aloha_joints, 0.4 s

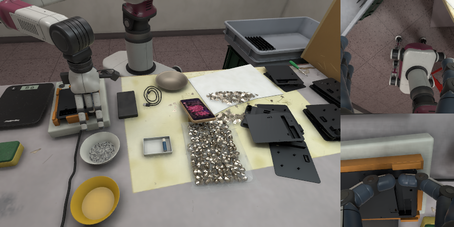R joints 123 111 70 117 81 91 -134, 339 -568 60, -6 -2 -100, 77 -63 -3, 3, tips 0 -12 130, 23 93 137, 0 9 131, -23 92 138. L joints 149 47 75 110 121 96 -29, 500 209 323, 0 0 -100, 0 -100 0, 126, tips 0 76 145, 23 -74 147, 0 -74 147, -23 -74 147. Torso joints 120. Camera 786 -799 489, -38 59 -72, 82 57 4
[2.595, 0.819, 1.310, 1.925, 2.114, 1.667, -0.502, 1.00, 0.000, 0.076, 0.145, 0.023, -0.074, 0.147, 0.000, -0.074, 0.147, -0.023, -0.074, 0.147, 2.149, 1.945, 1.215, 2.044, 1.421, 1.584, -2.338, 0.02, 0.000, -0.012, 0.130, 0.023, 0.093, 0.137, 0.000, 0.009, 0.131, -0.023, 0.092, 0.138, 0.120]

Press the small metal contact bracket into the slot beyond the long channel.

[2.596, 0.819, 1.310, 1.926, 2.114, 1.667, -0.501, 1.00, 0.000, 0.076, 0.145, 0.023, -0.074, 0.147, 0.000, -0.074, 0.147, -0.023, -0.074, 0.147, 2.153, 1.955, 1.217, 2.046, 1.427, 1.577, -2.347, 0.00, 0.000, -0.010, 0.127, 0.023, 0.094, 0.136, 0.000, 0.004, 0.128, -0.023, 0.091, 0.138, 0.120]
